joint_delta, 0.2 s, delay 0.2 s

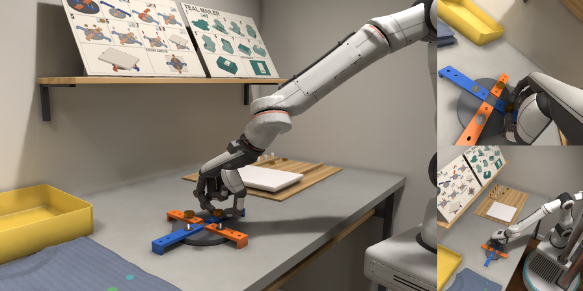R joints -56 9 118 -57 39 68, 437 420 25, 0 0 -100, 97 23 -1, 13, tips 22 41 155, 28 89 156, 9 63 99, -14 59 88, -31 58 79. Torso joints 368. Base. Camera -263 913 358, 81 -56 -18, -57 -82 0

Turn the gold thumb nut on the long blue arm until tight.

R500500500500500500489t487508499i512492499m500500500r500500500l500500500 B500500500
